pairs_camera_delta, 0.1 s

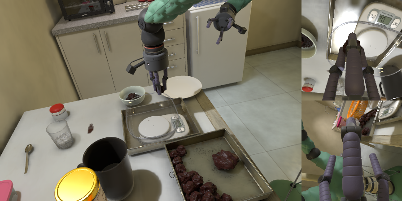R 274 -279 857, -42 63 -65, -69 25 68, 80. L 33 -44 774, 14 80 58, 79 26 -55, 26. Camera 1312, -14 -81 -57

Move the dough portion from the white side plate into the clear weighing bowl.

R: position x=+0 y=+0 z=+0 | L: position x=-26 y=+42 z=-41 rotation rx=-0.3 ry=+0.0 rz=+0.0 grip=-1
